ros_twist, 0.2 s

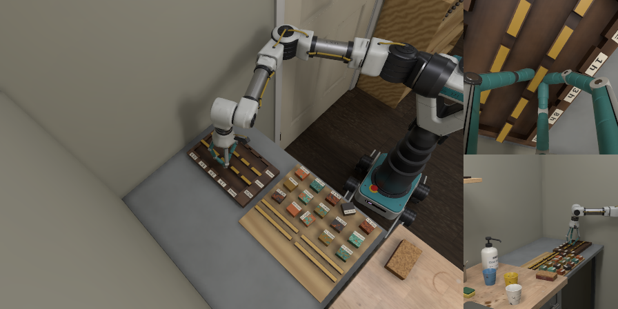R 586 -574 35, 15 -4 -99, 98 -16 15, 8, tips 0 -16 198, 4 7 197, -4 7 197. Base. Camera 965 -90 1145, -33 -37 -87, -61 79 -11

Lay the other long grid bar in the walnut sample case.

twist: {linear: {x: 0.005, y: -0.002, z: -0.030}, angular: {x: 0.15, y: 0.49, z: 0.00}}
gripper: {position: 0.000}
thumb: {thumb_x: 0.000, thumb_y: 0.000, thumb_z: 0.000}
index: {index_x: 0.000, index_y: 0.000, index_z: 0.000}
middle: {middle_x: 0.000, middle_y: 0.000, middle_z: 0.000}
cmd_vel: {linear: {x: 0.000, y: 0.000}, angular: {z: 0.00}}
